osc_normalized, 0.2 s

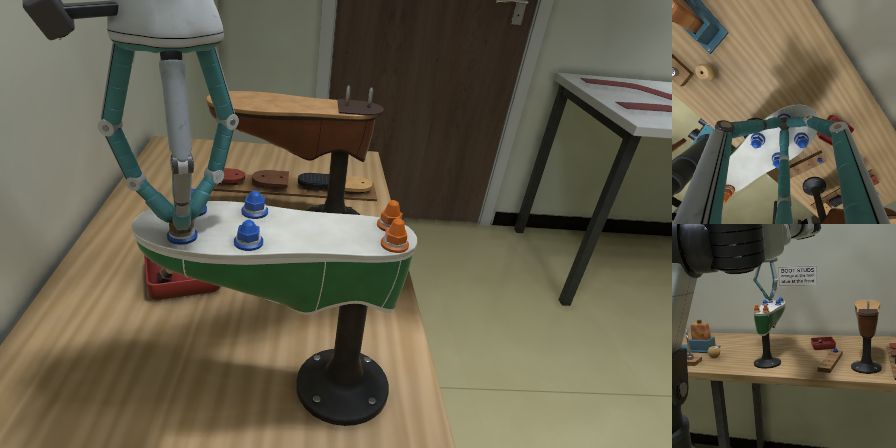R 720 -141 242, 0 0 -100, 21 -98 0, 9, tips 0 -11 198, 9 6 199, -10 6 198. Camera 663 265 477, -17 -84 -51, -98 15 9

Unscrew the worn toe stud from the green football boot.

[-0.002, 0.000, 0.001, 0.002, 0.000, 0.650, 1.00, 0.000, 0.000, 0.000, 0.000, 0.000, 0.000, 0.000, 0.000, 0.000]
